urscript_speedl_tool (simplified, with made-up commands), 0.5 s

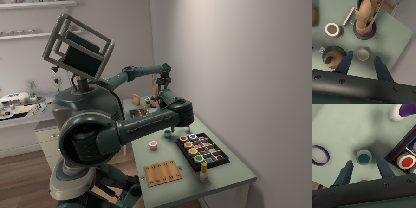R 25 539 845, 0 100 0, 89 0 -45, 57. L 14 493 1369, -19 94 29, 84 0 55, 53. Base. Camera 596, -3 41 91, 100 7 0

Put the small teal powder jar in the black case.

right: speedl(in_tool([0.000, 0.000, 0.035, 0.00, 0.00, 0.00]), a=5)
right: rq_move(124)
left: speedl(in_tool([0.000, 0.000, 0.000, 0.00, 0.00, 0.00]), a=5)
left: rq_move(131)
set_base([0.000, 0.000, 0.000])
